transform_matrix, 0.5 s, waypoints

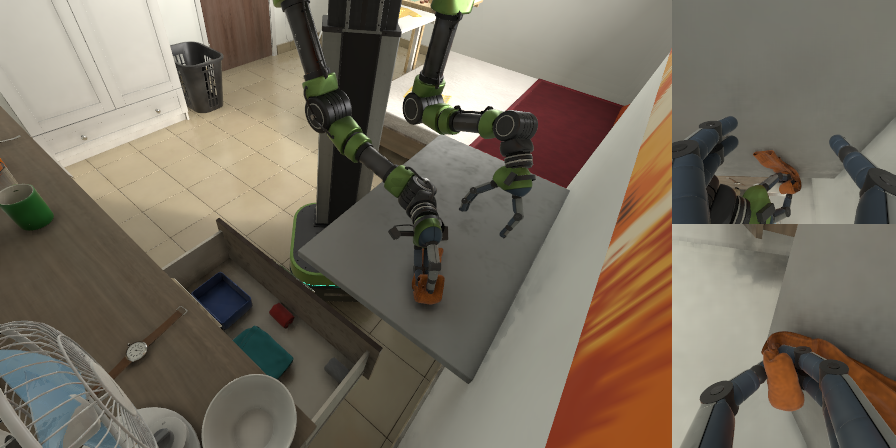R 687 129 891, 85 -1 -53, -53 0 -85, 0, tips 0 -13 145, 12 2 147, -12 4 146. L 485 317 901, 33 -38 -87, 77 64 1, 100, tips 0 59 145, 12 -58 147, -12 -58 147. Base. Camera 1072 -115 1487, -68 6 -73, 1 100 7
right matrix: -0.010 -0.531 0.847 0.687 -1.000 0.004 -0.009 0.129 0.002 -0.847 -0.531 0.891; gripper: 0.000; thumb: 0.000 -0.013 0.145; index: 0.012 0.002 0.147; middle: -0.012 0.004 0.146
left matrix: -0.555 0.766 0.325 0.485 0.665 0.643 -0.380 0.317 -0.501 0.005 -0.866 0.901; gripper: 0.100; thumb: 0.000 0.059 0.145; index: 0.012 -0.058 0.147; middle: -0.012 -0.058 0.147
base: 0.000 0.000 0.000

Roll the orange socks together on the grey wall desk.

right matrix: -0.007 -0.530 0.848 0.688 -1.000 0.003 -0.006 0.129 0.001 -0.848 -0.530 0.889; gripper: 0.001; thumb: 0.000 0.010 0.133; index: 0.012 -0.016 0.136; middle: -0.012 -0.013 0.137
left matrix: -0.558 0.766 0.319 0.486 0.664 0.642 -0.382 0.317 -0.497 -0.001 -0.868 0.901; thumb: 0.000 0.059 0.146
